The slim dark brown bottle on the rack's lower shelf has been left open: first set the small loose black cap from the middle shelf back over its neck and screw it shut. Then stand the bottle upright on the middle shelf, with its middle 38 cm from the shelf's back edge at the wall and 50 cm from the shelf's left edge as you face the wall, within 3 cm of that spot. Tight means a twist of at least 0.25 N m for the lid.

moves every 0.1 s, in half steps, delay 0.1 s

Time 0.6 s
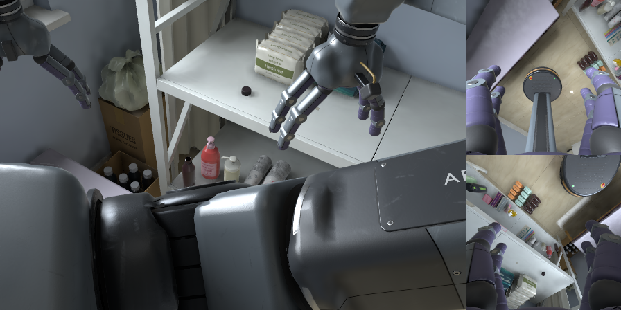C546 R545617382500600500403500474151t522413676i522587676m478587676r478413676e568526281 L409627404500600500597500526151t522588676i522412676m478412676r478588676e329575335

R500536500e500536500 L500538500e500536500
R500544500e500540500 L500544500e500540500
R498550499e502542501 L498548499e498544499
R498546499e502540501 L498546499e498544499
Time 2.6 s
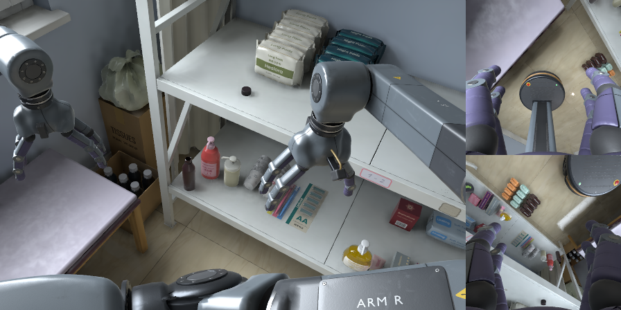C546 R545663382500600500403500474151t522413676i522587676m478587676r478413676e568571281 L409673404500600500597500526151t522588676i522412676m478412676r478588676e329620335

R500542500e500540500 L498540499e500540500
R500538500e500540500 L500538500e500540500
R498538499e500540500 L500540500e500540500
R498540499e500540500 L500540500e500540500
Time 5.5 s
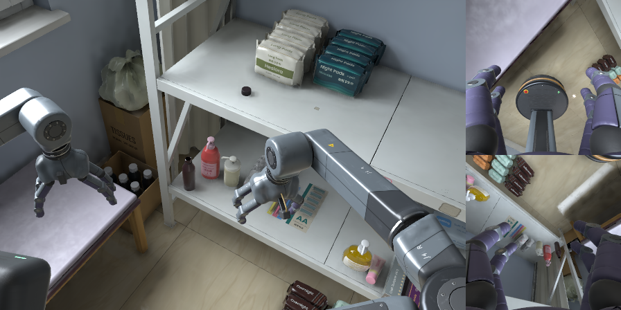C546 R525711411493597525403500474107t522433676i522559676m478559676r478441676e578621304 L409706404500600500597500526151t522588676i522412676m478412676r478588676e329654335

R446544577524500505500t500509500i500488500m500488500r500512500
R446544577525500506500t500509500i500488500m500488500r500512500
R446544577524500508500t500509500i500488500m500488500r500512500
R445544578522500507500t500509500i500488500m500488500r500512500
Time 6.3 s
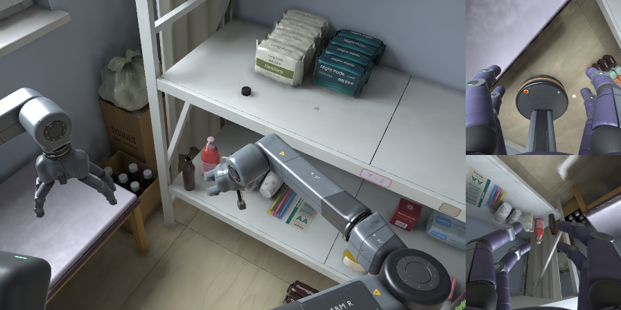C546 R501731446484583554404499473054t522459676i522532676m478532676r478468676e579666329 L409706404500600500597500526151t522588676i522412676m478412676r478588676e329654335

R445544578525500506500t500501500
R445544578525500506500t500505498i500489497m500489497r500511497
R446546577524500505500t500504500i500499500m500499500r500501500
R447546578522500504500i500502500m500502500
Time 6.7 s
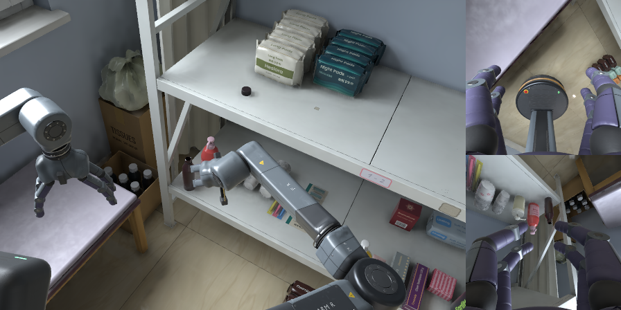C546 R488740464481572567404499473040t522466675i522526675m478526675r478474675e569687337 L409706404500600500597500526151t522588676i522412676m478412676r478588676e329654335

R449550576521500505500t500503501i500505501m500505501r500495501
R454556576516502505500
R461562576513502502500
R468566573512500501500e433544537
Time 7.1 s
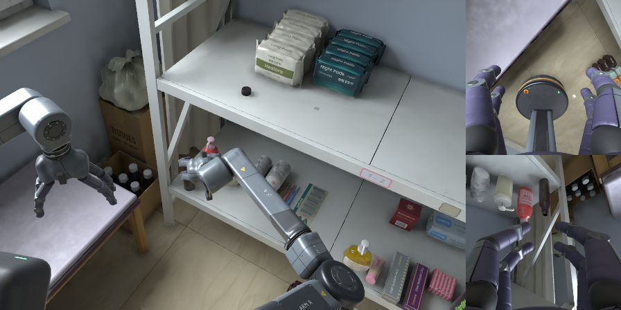C546 R479750479479564574404499473042t522469676i522530676m478530676r478470676e554702345 L409706404500600500597500526151t522588676i522412676m478412676r478588676e329654335

R475570571e431532539
R480570567
R484566563
R489550549
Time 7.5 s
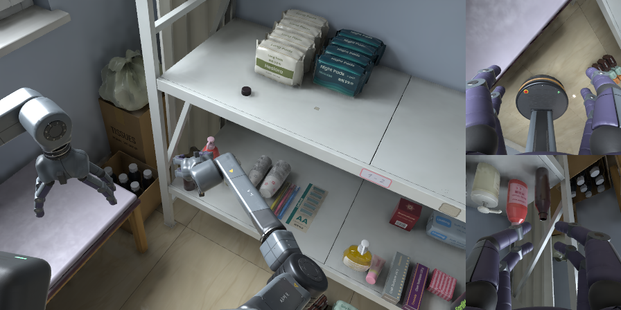C546 R473766494478561576404500473042t522469676i522530676m478530676r478469676e538708354 L409706404500600500597500526151t522588676i522412676m478412676r478588676e329654335

R493534532
R499516514
hold
hold
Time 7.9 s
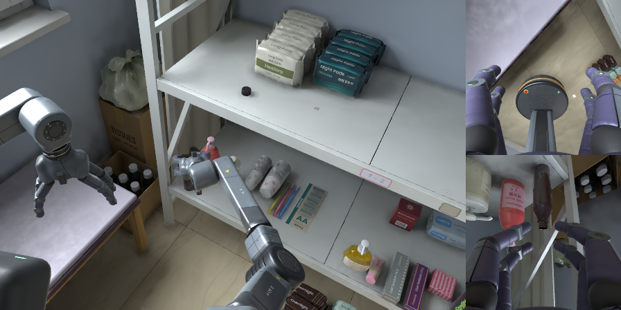C546 R472772500478560577404500473042t522469676i522530676m478530676r478469676e533708357 L409706404500600500597500526151t522588676i522412676m478412676r478588676e329654335

R500500500
R500502503
R496510512
R493518522
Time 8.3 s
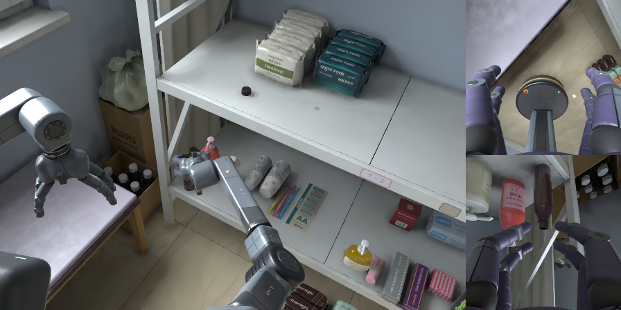C546 R472772501478560577404500473042t522469676i522530676m478530676r478469676e531708358 L409706404500600500597500526151t522588676i522412676m478412676r478588676e329654335

R491522528
R493522530
R493520530
R493522530
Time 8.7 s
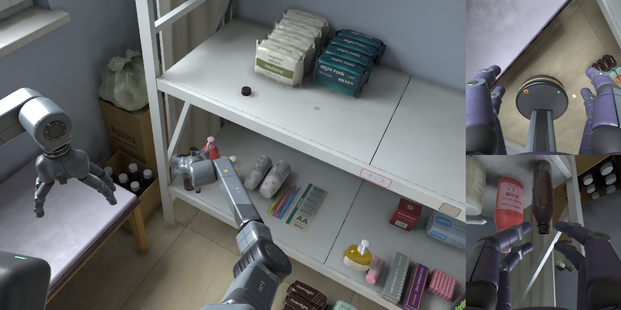C546 R470777507478561577404500473042t522469676i522530676m478530676r478469676e522708363 L409706404500600500597500526151t522588676i522412676m478412676r478588676e329654335

R493520527
R493518522
R496512512
hold
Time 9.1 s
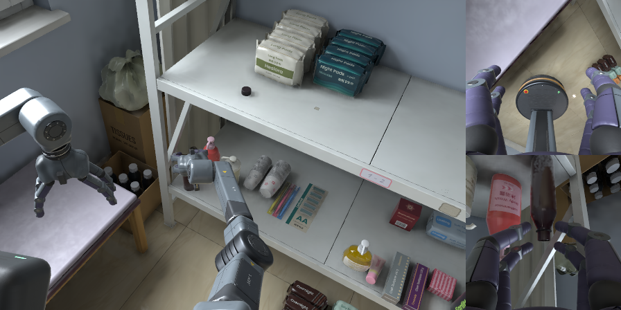C546 R468782513478561577404500473042t522469676i522530676m478530676r478469676e513706366 L409706404500600500597500526151t522588676i522412676m478412676r478588676e329654335

hold
Rt500505500i500497500m500497500r500504500
Rt500512500i500489500m500489500r500512500
Rt500512500i500489500m500489500
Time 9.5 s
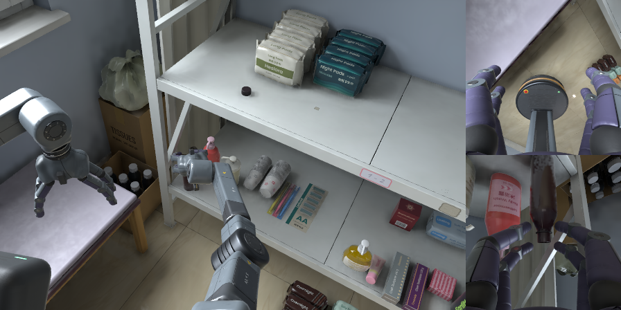C546 R468782513478560577404500473037t522472676i522529676m478529676r478471676e513706366 L409706404500600500597500526151t522588676i522412676m478412676r478588676e329654335

Rt500501500i500497500m500489500r500510500
Rt500508496i500487495m500492496r500508496
Rt500517492i500475489m500483491r500518491
Rt500525489i500467485m500476487r500524487
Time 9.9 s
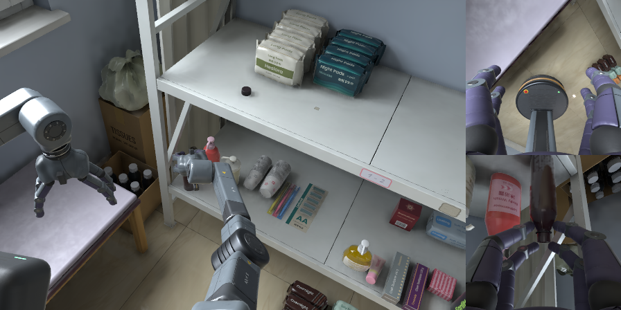C546 R469782513478560577404500473030t522477676i522525676m478512672r478488672e513706366 L409706404500600500597500526151t522588676i522412676m478412676r478588676e329654335

Rt500523490m500482491r500518491
Rt500525490i500466485m500485494r500515493
Rm500486494
hold
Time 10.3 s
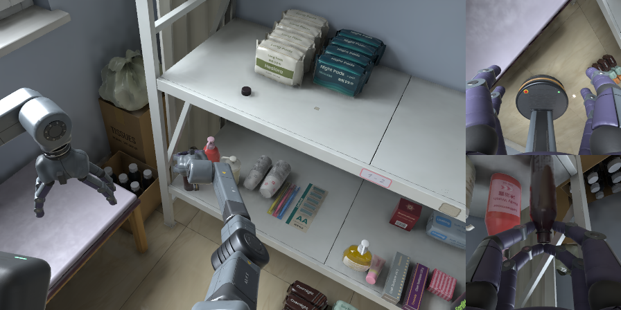C546 R469782513478560577404500473028t522478676i522525675m478507670r478493670e513706366 L409706404500600500597500526151t522588676i522412676m478412676r478588676e329654335

R501498498 L502500501t500496500i500504500m500504500r500496500
R503486490 L512504507508506499500t500488500i500512500m500512500r500488500
R504470478 L526510515518512496500t500488500i500512500m500512500r500488500
R509454464 L542516521529518491500t500491500i500511500m500511500r500489500
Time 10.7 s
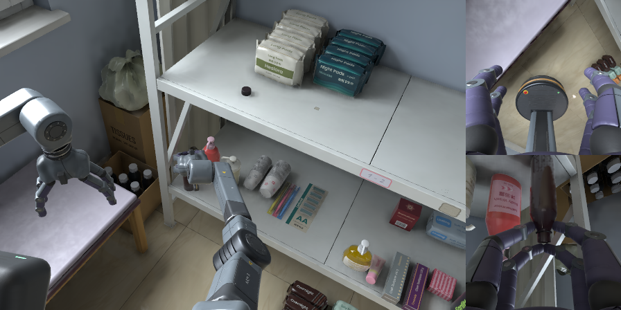C546 R469780511479560577404500473028t522478676i522525675m478507670r478493670e519707364 L411707405501600504597498523138t522579676i522421676m478421676r478579676e329654335

R510444453 L553520529536524489500t500494500i500511500m500511500r500489500
R510438446 L558524533538526489500t500495500i500511500m500511500r500489500
R510434443499496502500e581488465 L558526533540526490500t500495500i500511500m500511500r500489500
R511430441499490502500e581476468 L558526533541526488500t500493500i500511500m500511500r500489500
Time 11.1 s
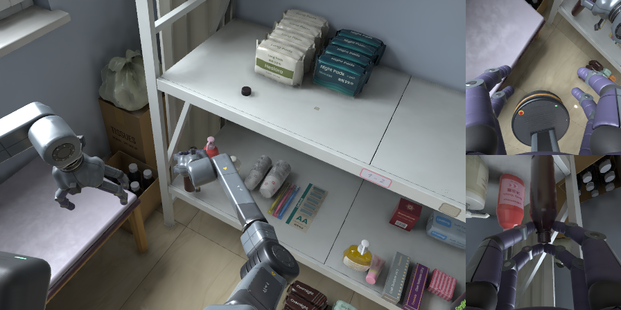C546 R471768500478560577404500473028t522478676i522525675m478507670r478493670e537707356 L423712413511595528599488503116t522570676i522435676m478435676r478565676e328659334

R511426441500484500500e578468468 L559524534541526488500t500492500i500511500m500511500r500489500
R512424440500476500500 L559526534541528488500t500491500i500511500m500511500r500489500
R515422439499468502500 L558526536541528488500t500491500i500505500m500505500r500495500
R514422441499464502500 L557526534541526488500t500491500i500505500m500505500r500495500
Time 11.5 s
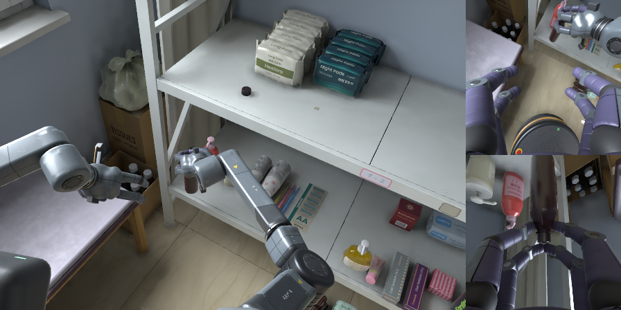C546 R473753487468560573408500460028t522478676i522525675m478507670r478493670e554698349 L436717421527582551596482478092t522560676i522448676m478448676r478552676e328665333

R514420441500464500500 L558526536541526488500t500491500i500504500m500504500r500496500
R513420442502464501500 L558528536541528488500t500501500
R514420444500462503500 L558528536542528487500t500493499i500516498m500516498r500484498
R514422444499462502500 L557528537542526487500t500499500i500502500m500502500r500498500
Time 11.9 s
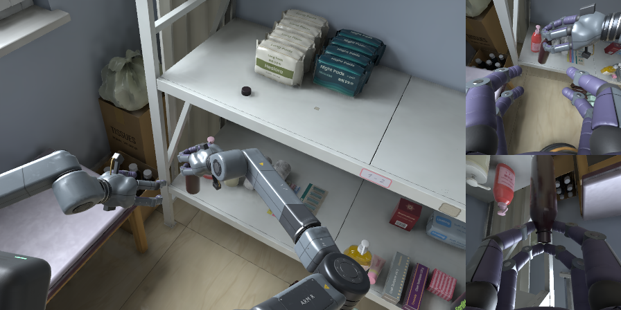C546 R476736473451560562422501438028t522478676i522525675m478507670r478493670e566689341 L450722430545561565588485454081t522553676i522453676m478453676r478547676e330674333

R514420444499464502500 L557528537541526488500t500489499i500511499m500511499r500489499
R513424445500464503500 L554528535540526490500t500499500i500493501m500493501r500507501
R511430451502468501500 L548526533537524490500
R509446464502476501500 L538520526529518491500i500492500
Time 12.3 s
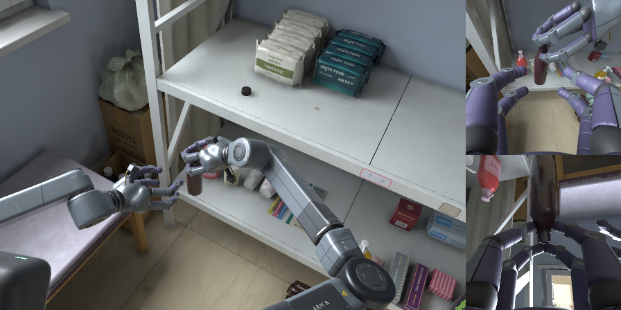C546 R478720460436561547441500419028t522478676i522525675m478507670r478493670e572681335 L463727438562536569576495435068t522546676i522458676m478458676r478542676e336683334

R505462476500482503500 L525514516519512494500
R504480488499490502500 L511508508
hold
hold
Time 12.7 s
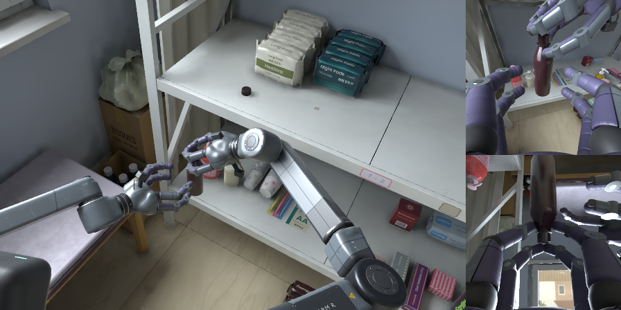C546 R479714455431560540450500414028t522478676i522525675m478507670r478493670e573679334 L468729441569526568570500429076t522548676i522453676m478453676r478547676e339686335

hold
hold
hold
R500492500 L498494499
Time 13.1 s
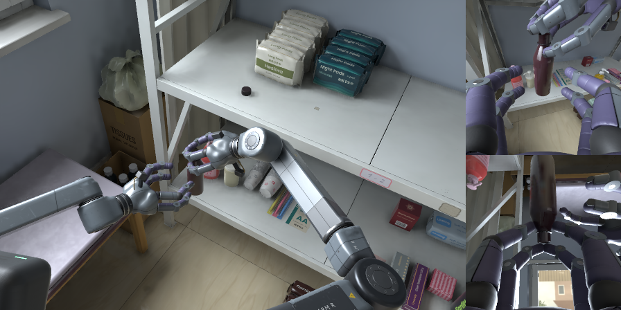C546 R479714455431560540450500414028t522478676i522525675m478507670r478493670e573679334 L468729441568526568571500429076t522548676i522453676m478453676r478547676e339686335

R500482500e500484500 L498484499e498488499
R500472500e501470498 L500472500e501474498
R500462497e501462498 L500462500e503462500
R500456497e501458498 L500456500e500458500
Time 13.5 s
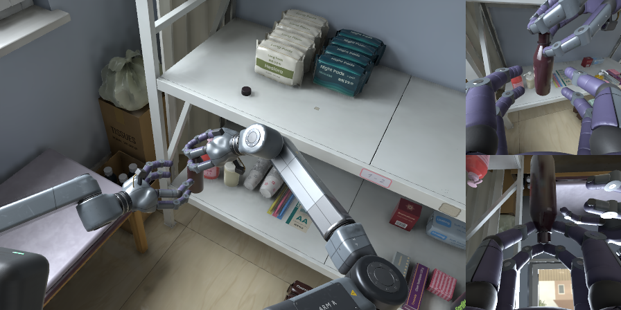C546 R479709455431560540450500414028t522478676i522525675m478507670r478493670e573674334 L468725441568526568571500429076t522548676i522453676m478453676r478547676e339681335

R500446500e502456501 L500448500e497452500
R500448500e500456500 L498450499e497452500
R500454500e500458500 L498456499e500456500
R500458500e500458500 L500456500e500458500
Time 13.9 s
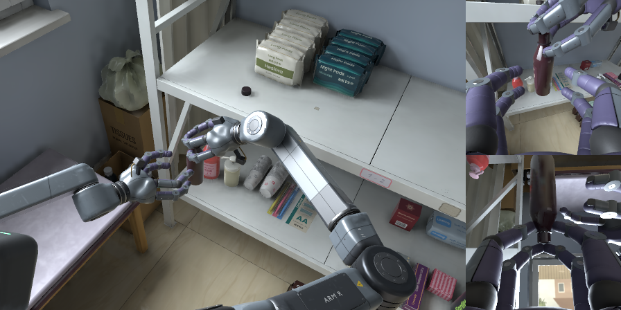C546 R479697455431560540450500414028t522478676i522525675m478507670r478493670e573664334 L468713441568526568571500429076t522548676i522453676m478453676r478547676e339670335

R500460500e501458498 L500460500e500460500
R500460497e501458498 L501460498e500460500
R500458497e501460498 L500458500e500458500
R500458500e500460500 L500458500e500460500
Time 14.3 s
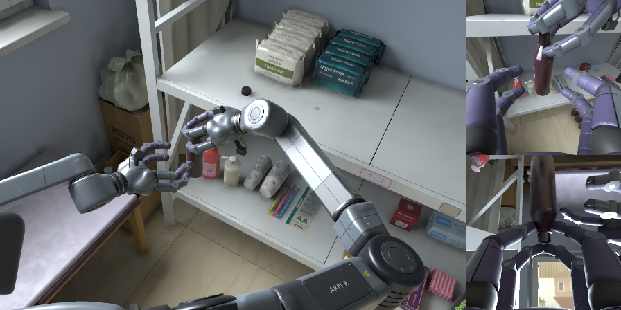C546 R479690455431560540450500414028t522478676i522525675m478507670r478493670e573655334 L468705441568526568571500429076t522548676i522453676m478453676r478547676e339661335

R500458500e500460500 L500460500e500460500
R500458500e500460500 L500460500e500460500
R500460500e500460500 L500460500e500460500
R500462500e500460500 L498462499e500462500
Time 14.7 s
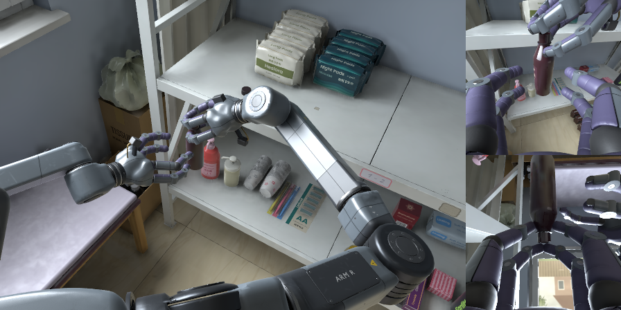C546 R479679455431560540450500414028t522478676i522525675m478507670r478493670e573646335 L468695441568526568571500429076t522548676i522453676m478453676r478547676e339652336

R500462500e501462498 L498462499e500462500
R498460499e501462498 L500460500e500462500
R500458497e501462498 L501460498e500462500
R501460498e501462498 L501462498e500462500
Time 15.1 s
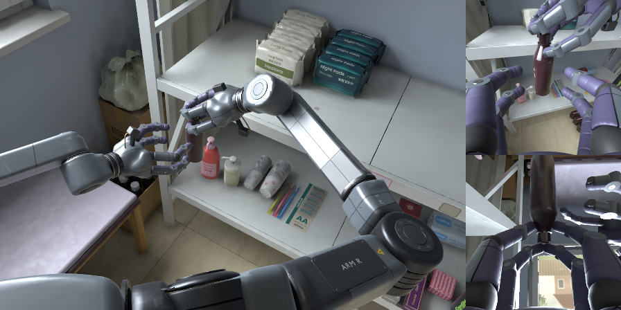C546 R479671455431560540450500414028t522478676i522525675m478507670r478493670e573638334 L468686441568526568571500429076t522548676i522453676m478453676r478547676e339644335

R500462500e500462500 L498464499e500462500
R500466500e500462500 L500466500e501464498
R500472500e498464499 L500472500e502468497
R498480499e498476499 L500480500e501478498
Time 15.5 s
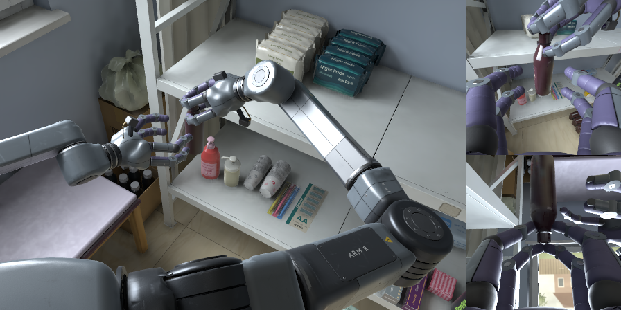C546 R479664455431560540450500414028t522478676i522525675m478507670r478493670e573629334 L468680441568526568571500429076t522548676i522453676m478453676r478547676e339636335

Re500490500 Le500492500
hold
hold
hold
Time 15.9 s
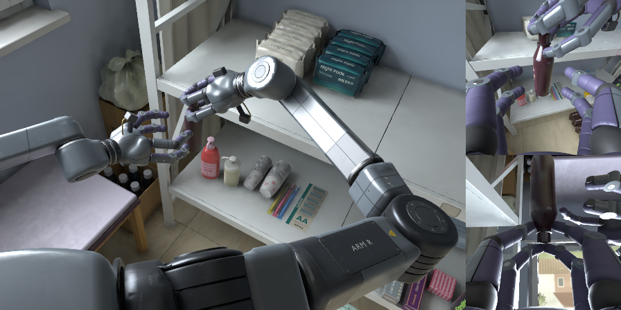C546 R479663455431560540450500414028t522478676i522525675m478507670r478493670e573628334 L468678441568526568571500429076t522548676i522453676m478453676r478547676e339635335

R501496498 L500498497
L502500501
L515506516
L533510532501500498500
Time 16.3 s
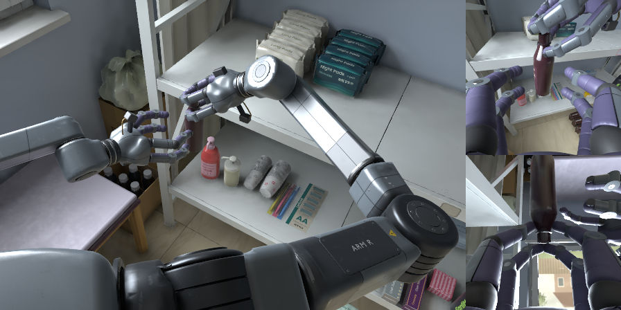C546 R479663455431560540450500414028t522478676i522525675m478507670r478493670e573628334 L468678442568526568571500429076t522548676i522453676m478453676r478547676e341635336

L542512541
L542512541
L535510536
L525508526
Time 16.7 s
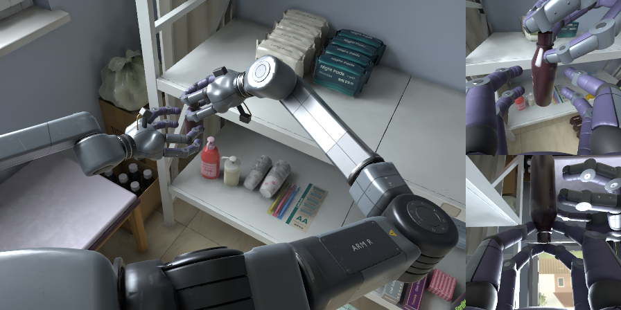C546 R479663455431560540450500414028t522478676i522525675m478507670r478493670e573628334 L477682451569525568570500429076t522548676i522453676m478453676r478547676e353633343

L513504512
hold
hold
Lt500496500i500504500m500504500r500496500
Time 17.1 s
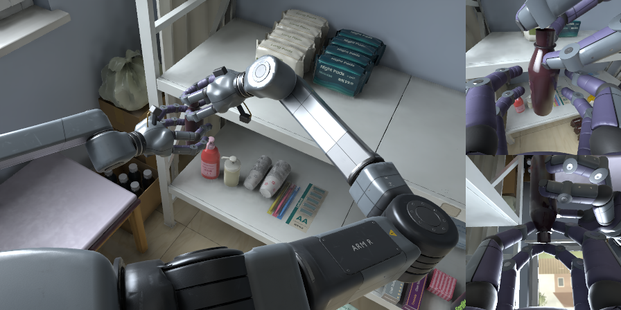C546 R479663455431560540450500414028t522478676i522525675m478507670r478493670e573628334 L480682453569525568571500429076t522548676i522453676m478453676r478547676e356633344

Lt500488500i500512500m500512500r500488500
Lt500488500i500512500
Lt500488500i500512500m500513499r500488499
Lt500497500i500503500m500502499r500498499
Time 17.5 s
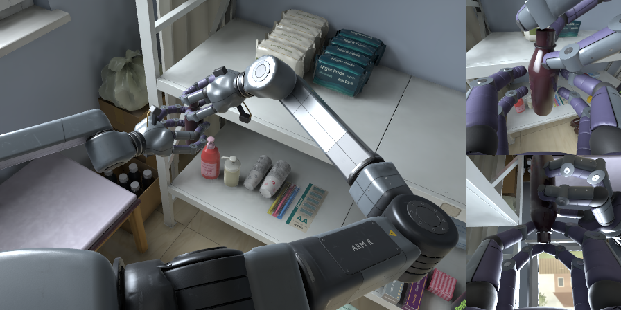C546 R479663455431560540450500414028t522478676i522525675m478507670r478493670e573628334 L480682453569526568571500429051t522535676i522465676m478465676r478535676e356633344

Lt500494499i500509499m500510498r500490498
Lt500486496i500520494m500522494r500478494
Lt500477492i500532488m500533488r500467488
Li500531488m500533488r500467488
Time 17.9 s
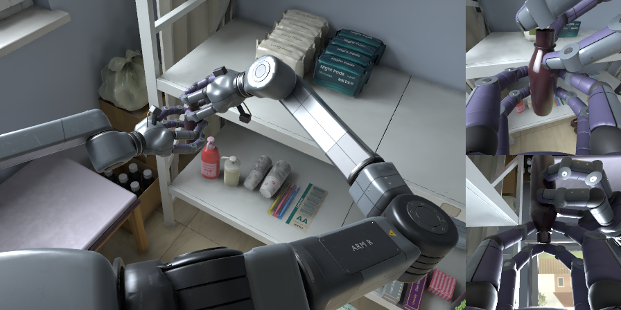C546 R479663455431560540450500414028t522478676i522525675m478507670r478493670e573628334 L480682453569526568571500429044t522532676i522469675m478468675r478532675e356633344

Li500530489
Lr500469489
Lm500531489
hold
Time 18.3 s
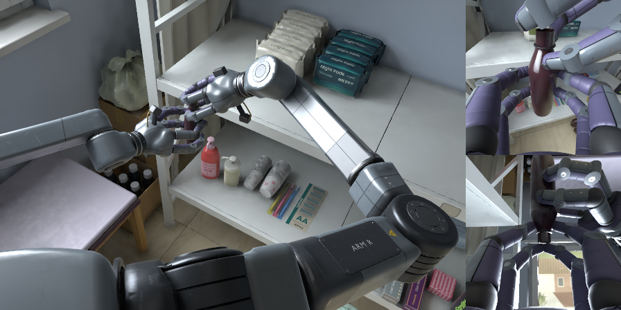C546 R479663455431560540450499414028t522478676i522525675m478507670r478493670e573628334 L480682453569526568570500429041t522530675i522470675m478469675r478531675e356633344

Rt500518493i500473490m500489495r500511495
Rt500506498i500490497m500496498r500504498
Rt500499500i500501500m500501500r500499500
Rt500498500i500502500m500502500r500498500
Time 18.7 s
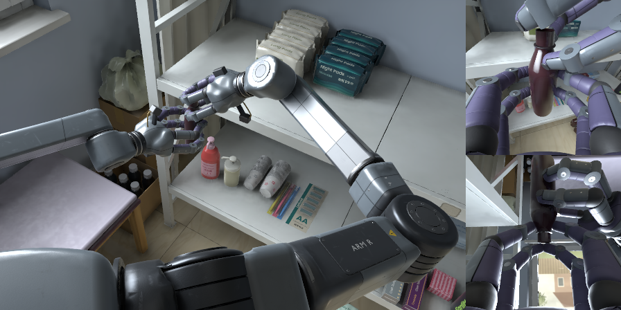C546 R479663455431560540450500414030t522477676i522527676m478508670r478492670e573628334 L480683453569526568570500429041t522530675i522470675m478469675r478531675e356633345

Rt500497500i500502500m500503500r500497500 L500498500
Rt500496500i500503500m500504500r500496500
Rt500494500i500506500m500514503r500486503
Rm500516504r500484504
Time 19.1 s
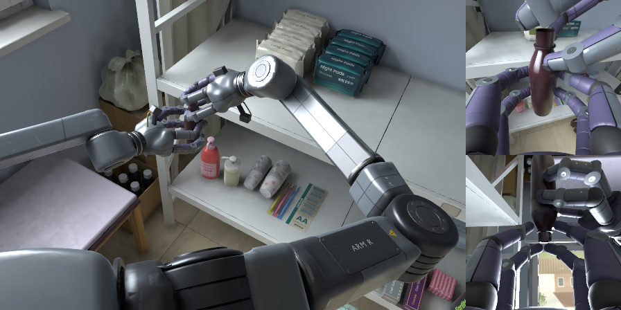C546 R479663455431560540450500414039t522472676i522531676m478514671r478486671e573628334 L480683453569526568571500429041t522530675i522470675m478469675r478531675e356633344

R498500499i500501500m500514504r500485504
Ri500497500m500509503
R498496499r500495502
R500478500i500498500m500503501
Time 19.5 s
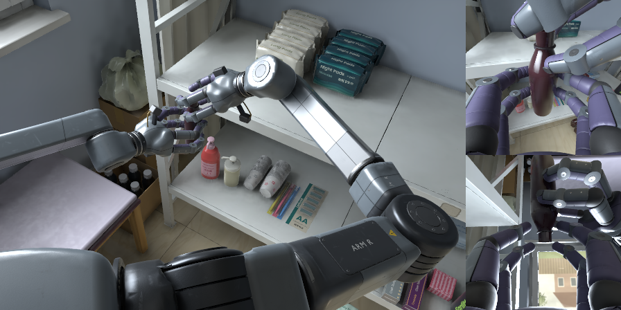C546 R479663455431560540450500414043t522470676i522532676m478528675r478472675e573628334 L480682453569526568571500429041t522530675i522470675m478469675r478531675e356633344

R502458501500502500500
R508444509498508496500r500499500
R517442520493518492500
R528460536487530488500
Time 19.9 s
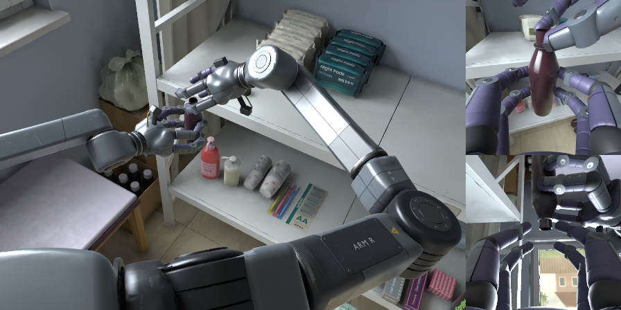C546 R481652458435563543444499417042t522470676i522531676m478530676r478470676e573624336 L480682453569525568571500429041t522530675i522470675m478469675r478531675e356633344

R539484549482540484500
R543494557480544483500
R546498559481546481500 L498500499
R546504562479546482500
